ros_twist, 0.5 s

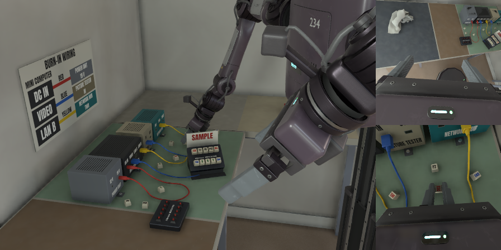R 297 -624 32, 49 -29 -82, -51 -86 0, 16. L 362 326 450, 44 -52 -73, -63 -76 15, 110. Base. Camera 506 729 687, -15 -90 -40, -98 18 -3

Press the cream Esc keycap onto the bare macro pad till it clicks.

right_twist: {linear: {x: 0.046, y: 0.143, z: 0.134}, angular: {x: 0.00, y: 0.21, z: 0.51}}
right_gripper: {position: 0.000}
left_twist: {linear: {x: 0.000, y: 0.001, z: 0.000}, angular: {x: 0.00, y: 0.00, z: 0.00}}
left_gripper: {position: 0.110}
cmd_vel: {linear: {x: 0.000, y: 0.000}, angular: {z: 0.000}}
